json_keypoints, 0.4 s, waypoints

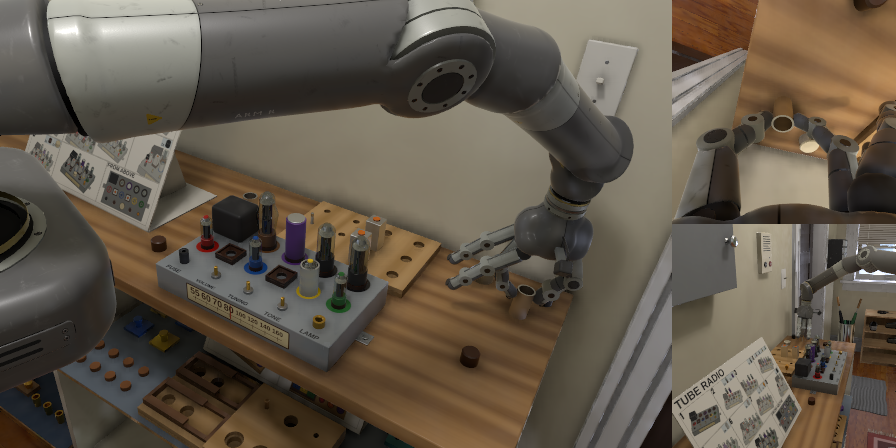R 795 -123 53, 7 12 -99, -63 77 5, 24, tips 0 -26 176, 30 121 160, 0 21 177, -30 123 158. Base. Camera 53 -463 610, 57 63 -52, 77 -63 7
{"arm": {"points": [786.5, -137.6, 171.9, 808.4, -139.5, 51.9, 780.8, -105.6, 54.3], "thumb": [0.0, -26.2, 175.7], "index": [30.3, 121.4, 159.6], "middle": [0.0, 20.9, 177.2], "ring": [-30.3, 122.7, 158.2]}, "base": [0.0, 0.0, 0.000]}

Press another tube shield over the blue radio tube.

{"arm": {"points": [784.3, -135.3, 190.8, 801.1, -131.1, 71.2, 783.5, -109.5, 72.8], "thumb": [0.0, 1.0, 163.1], "index": [30.3, 109.3, 169.1], "middle": [0.0, -19.3, 156.1], "ring": [-30.3, 110.1, 168.0]}}
